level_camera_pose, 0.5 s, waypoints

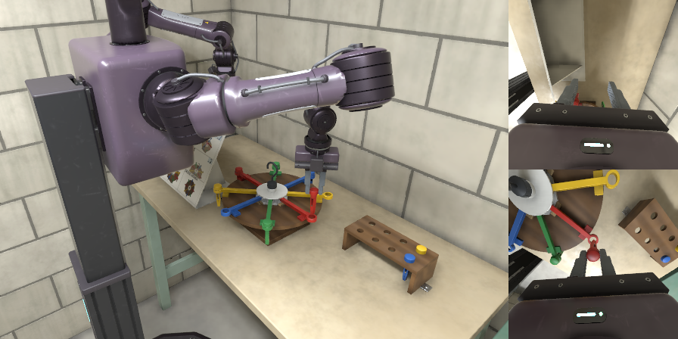R 159 532 874, 0 100 0, 99 0 -13, 24. L -104 473 1326, 0 100 0, 83 0 56, 56. Base. Camera 743, 0 47 88, 100 1 0
R540633469500600500599500487024 L474618581500600500583500556056 B500500500

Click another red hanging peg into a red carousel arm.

R540634469500600500599500487000
